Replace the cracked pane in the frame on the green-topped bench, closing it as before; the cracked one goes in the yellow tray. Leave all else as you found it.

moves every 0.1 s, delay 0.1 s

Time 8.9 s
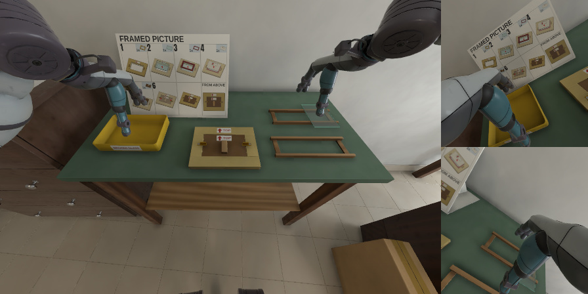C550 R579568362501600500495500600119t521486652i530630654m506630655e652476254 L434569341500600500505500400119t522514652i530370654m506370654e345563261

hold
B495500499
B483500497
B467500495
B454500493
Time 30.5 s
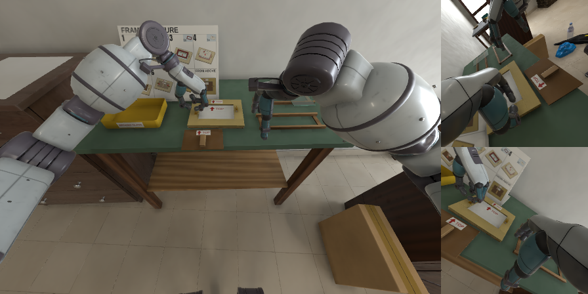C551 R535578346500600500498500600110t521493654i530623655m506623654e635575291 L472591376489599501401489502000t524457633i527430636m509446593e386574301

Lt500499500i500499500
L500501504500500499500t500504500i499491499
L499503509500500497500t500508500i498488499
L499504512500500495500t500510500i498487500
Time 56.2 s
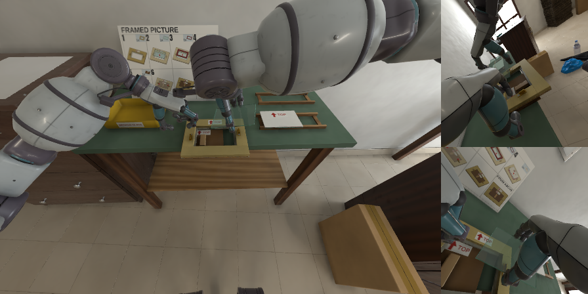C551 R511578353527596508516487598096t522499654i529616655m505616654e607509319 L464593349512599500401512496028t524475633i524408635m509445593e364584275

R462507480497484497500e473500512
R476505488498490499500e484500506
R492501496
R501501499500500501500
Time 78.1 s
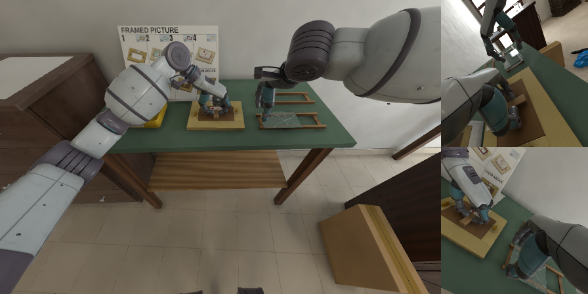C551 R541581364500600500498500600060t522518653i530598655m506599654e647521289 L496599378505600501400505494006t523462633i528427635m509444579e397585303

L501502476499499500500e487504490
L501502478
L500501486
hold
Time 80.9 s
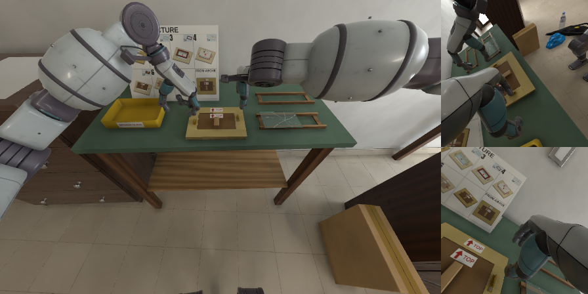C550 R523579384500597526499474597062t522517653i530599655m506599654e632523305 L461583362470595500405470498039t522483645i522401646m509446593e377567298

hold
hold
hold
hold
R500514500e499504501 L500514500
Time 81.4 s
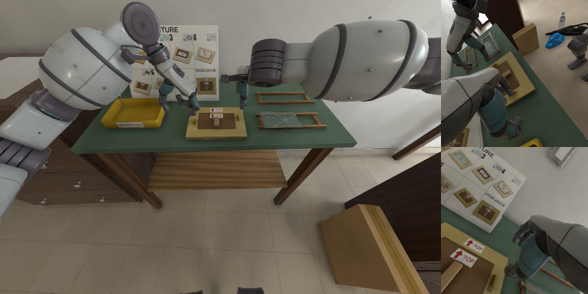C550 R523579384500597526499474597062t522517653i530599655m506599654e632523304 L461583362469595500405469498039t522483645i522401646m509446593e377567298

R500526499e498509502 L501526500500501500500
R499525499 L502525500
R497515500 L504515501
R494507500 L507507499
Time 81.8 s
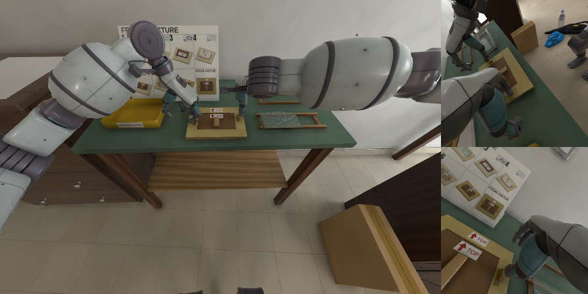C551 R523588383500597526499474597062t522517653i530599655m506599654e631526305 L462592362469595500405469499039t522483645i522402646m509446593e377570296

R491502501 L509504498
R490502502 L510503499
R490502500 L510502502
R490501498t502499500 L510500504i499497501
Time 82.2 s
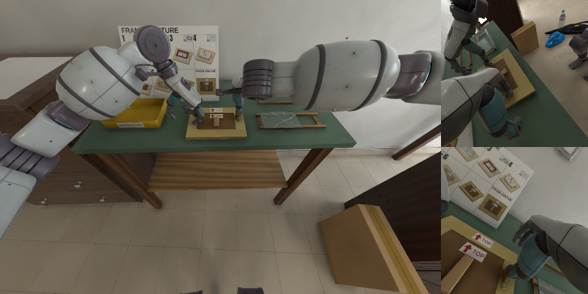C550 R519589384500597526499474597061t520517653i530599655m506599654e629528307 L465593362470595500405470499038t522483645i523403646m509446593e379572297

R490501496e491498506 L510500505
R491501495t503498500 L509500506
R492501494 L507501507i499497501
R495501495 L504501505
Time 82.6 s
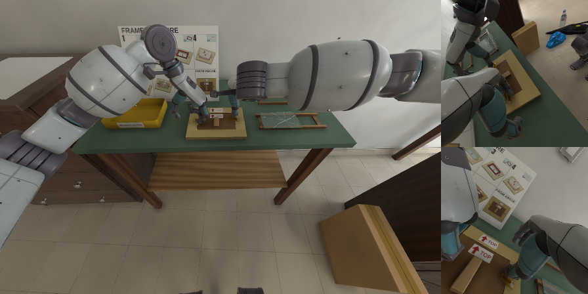C550 R515589382500597526499474597061t521518653i530599655m506599654e626527310 L469593364469595500405469499039t522483645i522401647m509446593e382572300

R498500498 L502500503
R500498501t501497500 L500498500i499497500
R500494502 L500495498
R500487502t500499500 L500488498
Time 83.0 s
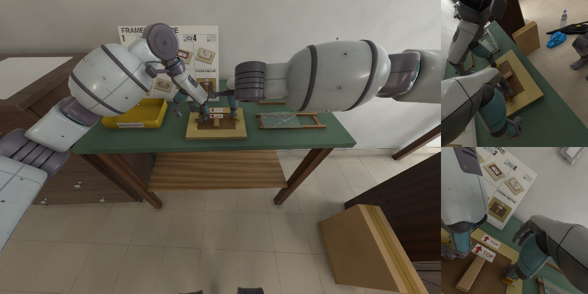C551 R514589381500597526499474597063t523516653i530599655m506599654e625527310 L470592364469595500405469499040t522483645i522399647m509446593e384571301

R500482502t499501500 L500483498i500502499
R500487501 L500487499
Li500502500
hold
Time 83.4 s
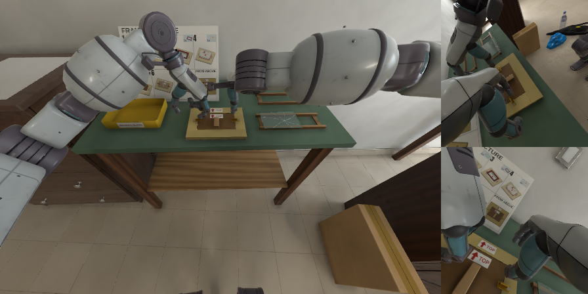C550 R514583382500597526499474597063t522516653i530599655m506599654e625525310 L470587364469595500405469499039t522483645i522400646m509446593e384569302

hold
hold
hold
L498503512
L497506523
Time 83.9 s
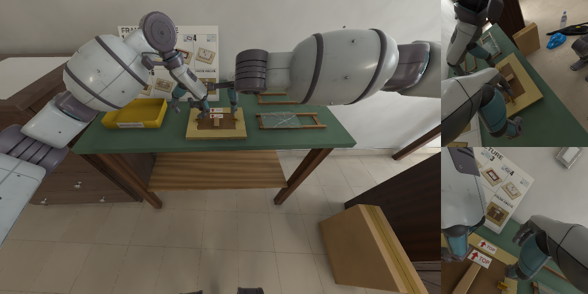C550 R514583382500597526499474597062t522516653i530599655m506599654e625525310 L470587364469595500405469499039t522483645i522401647m509446593e384569302

L498510522
L499512513
L500510504
L501507498
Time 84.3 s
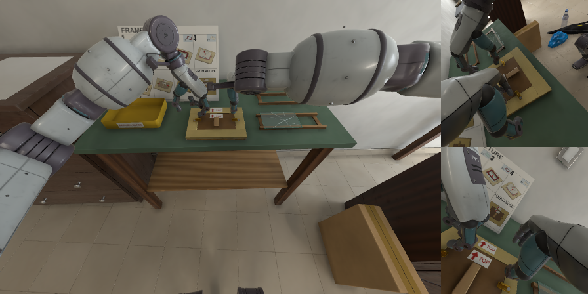C551 R514583382500597526499474597062t522516653i530599655m506599654e625525310 L469591372469595499405469499039t522483645i522401647m509446593e387570304

L502504496
L502502496
L501501497
L501500498i500499500
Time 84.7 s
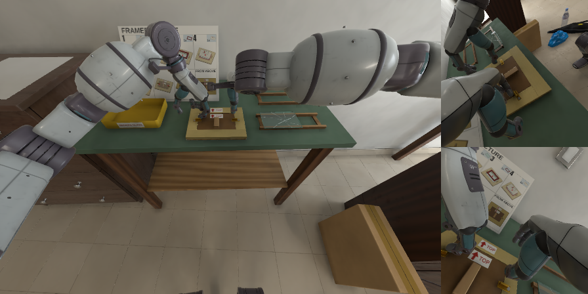C550 R514583382500597526499474597062t522516653i530599655m506599654e625525310 L470593371469595500405469499039t522483645i522402647m509446593e386571303

L501498500
L500494501
L500487502
L500483501e500489505
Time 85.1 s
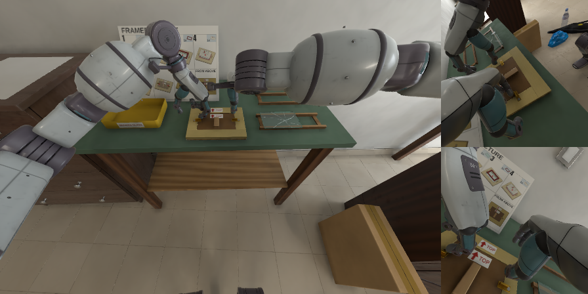C551 R514583382500597526499474597062t522516653i530599655m506599654e625525310 L470592371469595500405469499039t522483645i522401647m509446593e387570303

Re500496500 L500488500
hold
hold
hold
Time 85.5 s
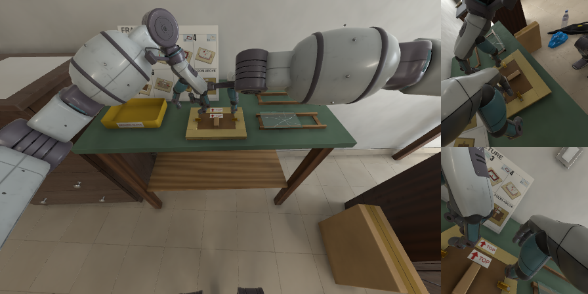C550 R514583382500597526499474597062t522516653i530599655m506599654e625524310 L470587371469595500405469499039t522483645i522401647m509446593e387567305

hold
hold
R520499496496500501500t500497500i500503500m500504500 L493487489t499503505i499497505
R540498492493500501500t500493500i500507500m500507500e533497473 L485476478t500505508i500495508
R549496489492499502500t500490500i500510500m500510500e540496465 L480477468500500497500t497508507i500491507
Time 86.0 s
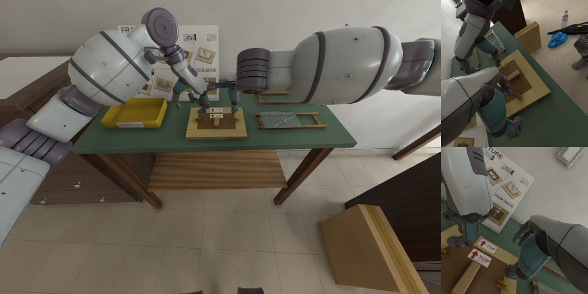C551 R517583381500597524499476597063t522516653i530600655m506600654e628524307 L469585369469595500405469499041t522484646i522399648m509445593e386566304

R548496489492499502500t500489500i500511500m500511500e536496465 L476486463500500495500t500509504i500492503
R547499490491499501500t500489500i500511499m500511500 L471495460499499493500t499507501
R546499492491499501500t500489500i500511499m500511500 L469498459499499492500t502504500
R546500491491499501500t500490500i500509500m500510500 L469500457499500491500t501502500i500499500
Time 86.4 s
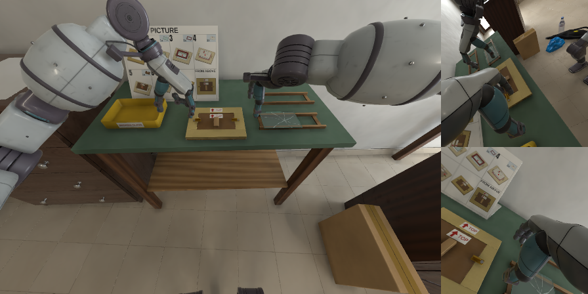C550 R538582376498599512498488599089t522504653i530613655m506613655e644523293 L459578355475597501403475499056t520494653i521389655m509445593e371567293

R546501490492499501500e525500466 L469500456499500491500
R546506490495500501500i500502500e525502464 L469500456499500491500
R542511491e522506466 L469500456499500491500
R526511493 L469501456498500491500
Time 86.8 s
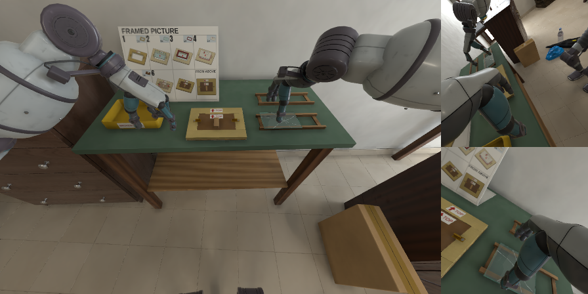C550 R557584372496600502497498600108t521494653i530622655m506622655e656525277 L447579336488599501401488498058t521496653i521389655m509445593e354570271

L469500457499500491500e463482433
L470501459499500492500e465474431
L471501460499500492500
L475500465499500493500
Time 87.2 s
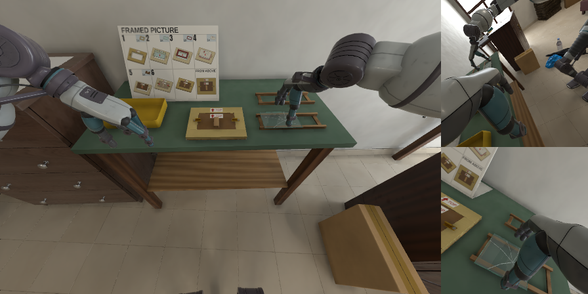C551 R564586370495600501497499600108t521494653i530622654m506623655e659526271 L434578318501600501400501498058t521496653i521389655m509445593e338563243

R501500500 L480500471499499494500
L482500474499500494500
L485500480499500495500
L493500490
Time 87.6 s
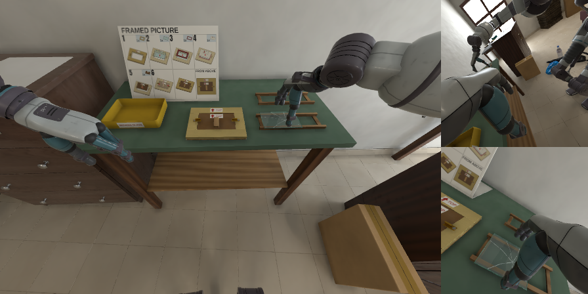C550 R564586370495600501497499600108t521494653i530622654m506623655e659526272 L425578304510599501401510498058t521496653i521389655m509445593e330543218

hold
hold
hold
L499500499
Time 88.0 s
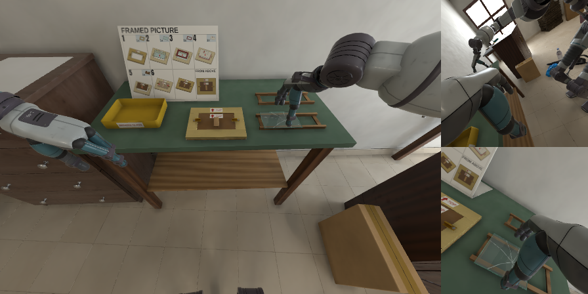C551 R564586370496600501498499600108t521494653i530622654m506623655e659526272 L424578302512599500401512498058t521496653i521389655m509445593e329535213

hold
R500499500
hold
hold
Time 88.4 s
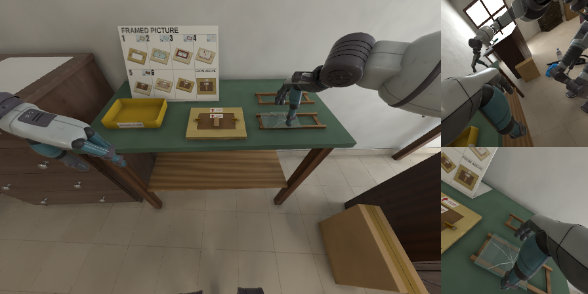C550 R564586370496600501498499600108t521494653i530622654m506623655e659526272 L423578302512599500401512498058t521496653i521389655m509445593e329535213

hold
R500514500
R501526500500501500500
R501526500
R500516501
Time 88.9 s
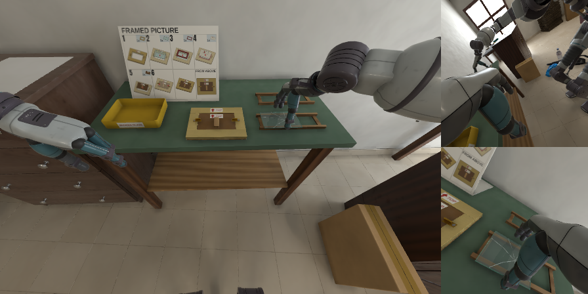C550 R564591370496600501498499600109t521494653i530622654m506623655e659528272 L423578302512599500401512498058t521496653i521389655m509445593e329535213

hold
R500502499
R500500499
hold
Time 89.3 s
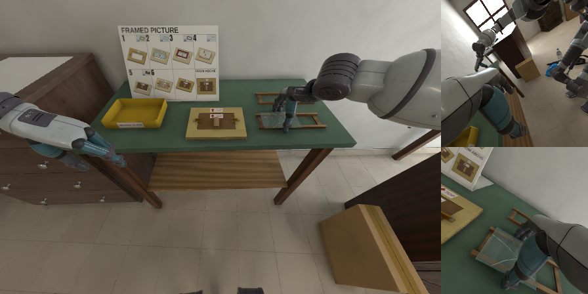C550 R564595370496600501498499600109t521494653i530622654m506623655e659529273 L423578302512599500401512498058t521496653i521389655m509445593e329535213

hold
hold
hold
R500501501
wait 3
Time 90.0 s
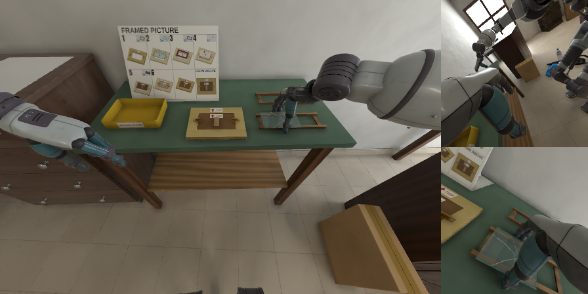C550 R564596370496600501498499600109t521494653i530622654m506623655e659529273 L423578302512599500401512498058t521496653i521389655m509445593e329535213

Rt500502500i500498500m500498500
Rt500505500i500494500m500495500
Rt500505500
Rt500505500i500495500m500495500
Rt499500500i500499500m500495500
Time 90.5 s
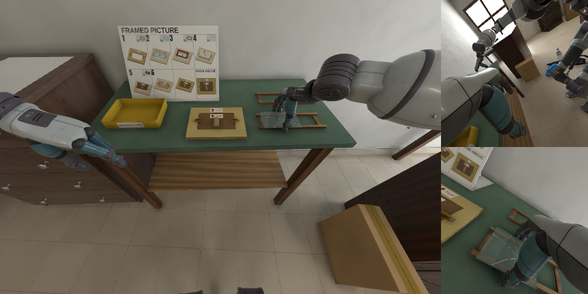C551 R564596370496600501498499600099t522498653i530617654m506617655e659529273 L423578302512599500401512498058t521496653i521389655m509445593e329535213

Rm499500500
Rt500511501i500494501m500498500
Rt501521501i500488501m500496500
R500498500t501528501i500483501m500492500
R500490500
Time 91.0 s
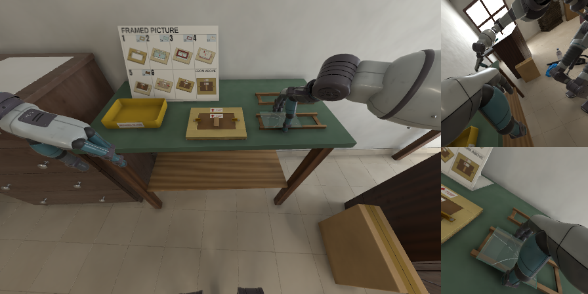C551 R564596370496600501498499600097t521500653i530616654m506617655e659530273 L423578302512599500401512498058t521496653i521389655m509445593e329535213

R500481500i499482501m500491500e500491499
R500472500i499481501e501489498
R498466500m500494500e499487500 L500500500
R490470501
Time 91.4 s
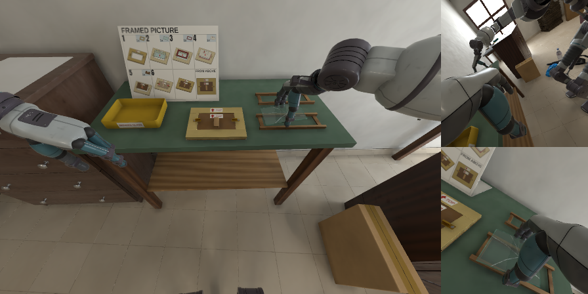C550 R564586370496600501498499600094t521501653i530616654m506614655e659526272 L423578302512599500401512498058t521496653i521389655m509445593e329535213

R478477502501500500500
R464490502t503525501m500495500
R453495504501500499500e476493536
R448499504501500499500e470490540
